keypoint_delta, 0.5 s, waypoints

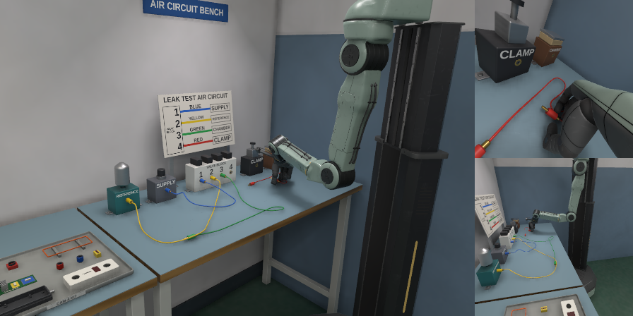R 210 594 1640, -11 99 8, 52 -1 85, 12, tips 22 34 129, 24 78 130, 8 53 89, -14 49 80. Base. Camera 1413, 1 28 96, 100 -3 0

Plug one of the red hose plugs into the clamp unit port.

R500502500502500504498500496t500499500i500499501m500499500r500500500 B500500500
